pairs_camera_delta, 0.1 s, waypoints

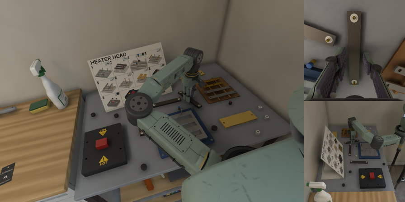R 216 -28 828, 12 71 69, 83 -46 33, 36. Base. Camera 1459, -11 -71 -69

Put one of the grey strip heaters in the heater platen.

position x=+1 y=+5 z=+5 rotation rx=+0.0 ry=-0.8 rz=-0.1 | base forward=+0 left=+0 turn_left=+0.0
